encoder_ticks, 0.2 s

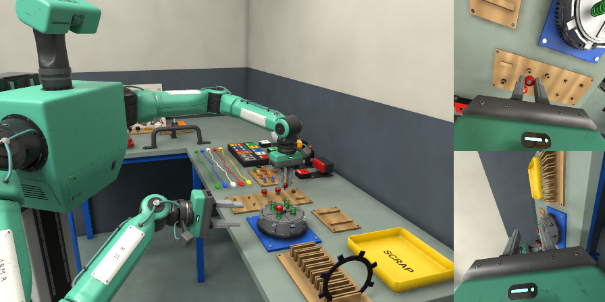R joints 33 31 -63 130 -15 -56 146, 534 5 147, 85 50 -16, -14 -8 -99, 40. L joints 84 57 -91 92 86 -84 -17, 622 380 79, 0 0 -100, -79 -61 0, 21. Torso joints 641. Base. Camera 714 -750 585, -25 91 -33, 97 26 0
2426,2400,1335,3527,1878,1410,3715,40,3006,2695,1014,3092,3031,1092,1853,21,641,0,0,2048

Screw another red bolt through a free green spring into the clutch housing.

2429,2400,1336,3529,1882,1407,3713,40,3049,2696,1012,3099,3056,1058,2030,15,638,0,0,2048
